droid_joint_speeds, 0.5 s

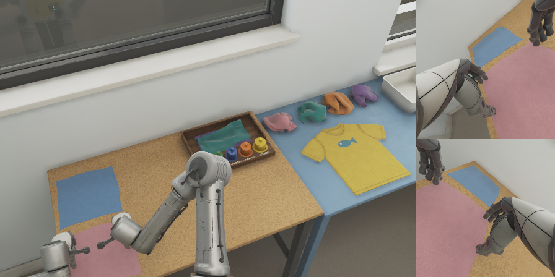R joints 115 48 -123 136 46 -59 127, 550 -68 65, -1 0 -100, 100 1 -1, 71, tips 12 7 134, 25 94 136, 6 94 135, -11 95 132. L joints 64 52 -66 138 43 -97 93, 550 114 65, -1 0 -100, -100 -1 1, 71, tips 11 -7 134, 25 -94 136, 6 -94 135, -11 -95 132. Torso joints 563. Base. Camera -225 -116 1338, 64 -24 -73, -37 -93 -2

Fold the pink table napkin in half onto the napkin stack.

[-0.17, -0.07, -0.04, -0.02, -0.21, -0.07, 0.12, 0.32, 0.000, 0.000, 0.000, 0.000, 0.000, 0.000, 0.000, 0.000, 0.000, 0.000, 0.000, 0.000, -0.14, -0.04, -0.11, -0.02, -0.22, 0.05, 0.01, 0.31, 0.000, 0.000, 0.000, 0.000, 0.000, 0.000, 0.000, 0.000, 0.000, 0.000, 0.000, 0.000, -0.003, 0.000, 0.000, 0.000]
